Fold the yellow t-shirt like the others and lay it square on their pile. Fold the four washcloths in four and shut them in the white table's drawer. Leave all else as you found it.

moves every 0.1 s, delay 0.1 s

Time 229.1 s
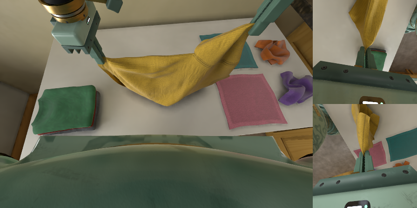C568 R552541306499600500505500600003e619501280 L462569311500600501495501400005e393513291 E500569

hold
B496500502
B486499505
B473497510
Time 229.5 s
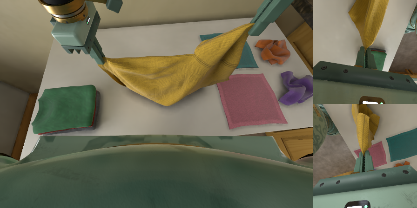C569 R552542306499600500505500600003e619501279 L462569310500600500495500400005e393513290 E500569

R500498495 B460496515
B450495519
L500499498 B443494521
B438493523
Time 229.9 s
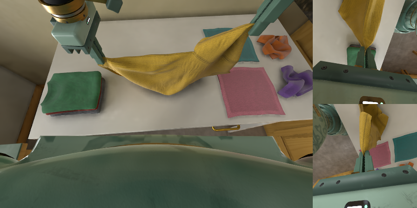C568 R552541306499600500505500600003e619502280 L462569311500600501495501400005e394513291 E500569

B436492524
B436492524
B440493523
B447495520
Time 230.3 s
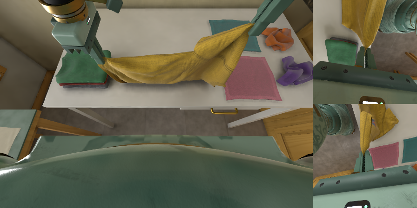C568 R552541306499600500505500600003e619502281 L462569311500600501495501400005e393513292 E500569

L500500501499500501500 B455496517
B466496513
B478497508
hold
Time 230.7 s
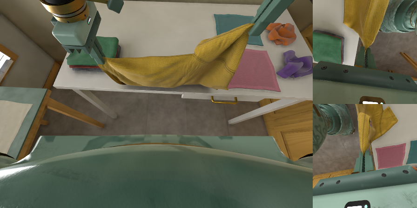C568 R552541306499600501505499600003e619502281 L462569311499600500495500400005e394513293 E500569

hold
hold
hold
hold
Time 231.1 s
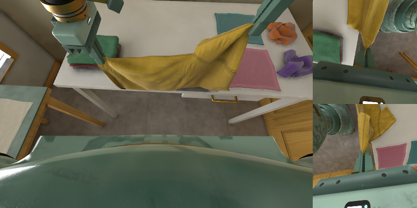C568 R552541306499600500505500600003e619502280 L462569311499600500495500400005e394513291 E500569

hold
hold
hold
hold
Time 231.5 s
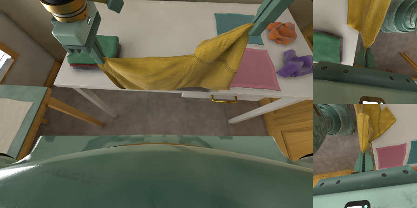C568 R552541306499600500505500600003e619502280 L462569311499600500495500400005e394513292 E500569

hold
hold
hold
hold
